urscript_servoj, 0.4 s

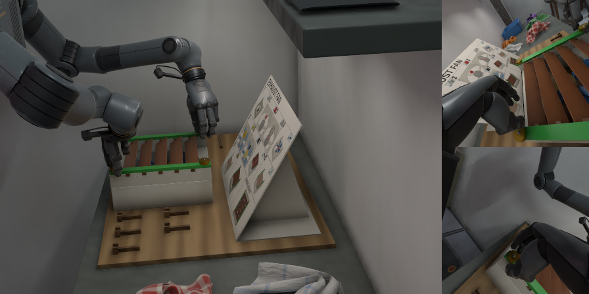R joints 49 56 -86 127 78 -32 -36, 320 15 133, -3 16 -99, -26 95 16, 32, tips 17 23 123, 26 71 124, 6 71 125, -13 40 67. L joints 15 38 -18 100 66 -72 -44, 541 208 140, 0 0 -100, -38 92 0, 33, tips 17 -24 123, 26 -74 124, 6 -74 125, -13 -40 66. Torso joints 799. Base. Camera 497 -1497 741, 5 93 -36, 100 -8 -5
servoj([0.8520, 0.9840, -1.5003, 2.2221, 1.3551, -0.5519, -0.6280]) # right
rq_move(170) # right
set_thumb([0.017, 0.023, 0.123]) # right
set_index([0.026, 0.071, 0.124]) # right
set_middle([0.006, 0.071, 0.125]) # right
set_ring([-0.013, 0.040, 0.067]) # right
servoj([0.2580, 0.6622, -0.3198, 1.7413, 1.1557, -1.2614, -0.7731]) # left
rq_move(167) # left
set_thumb([0.017, -0.024, 0.123]) # left
set_index([0.026, -0.074, 0.124]) # left
set_middle([0.006, -0.074, 0.125]) # left
set_ring([-0.013, -0.040, 0.066]) # left
set_torso([0.799])
set_base([0.000, 0.000, 0.0000])

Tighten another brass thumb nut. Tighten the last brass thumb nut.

servoj([0.8542, 0.9803, -1.4993, 2.2155, 1.3635, -0.5531, -0.6332]) # right
rq_move(171) # right
set_thumb([0.016, 0.023, 0.123]) # right
set_middle([0.006, 0.072, 0.125]) # right
servoj([0.2613, 0.6901, -0.2836, 1.6942, 1.2085, -1.2752, -0.8351]) # left
rq_move(147) # left
set_thumb([0.016, -0.016, 0.124]) # left
set_ring([-0.013, -0.040, 0.067]) # left
set_base([0.000, 0.000, 0.0004])
